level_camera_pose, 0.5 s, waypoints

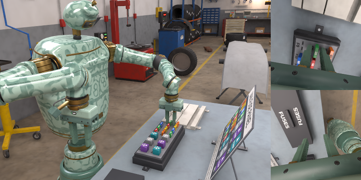R -180 397 679, -1 100 1, -92 -1 39, 40. L 163 550 1105, 0 100 1, 90 0 -44, 22. Base. Camera 618, -1 32 95, 100 3 0
R455599420499600501408499539040 L541638526500600501590500456022 B500500500

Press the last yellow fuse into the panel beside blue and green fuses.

L543628539500600501590501456022
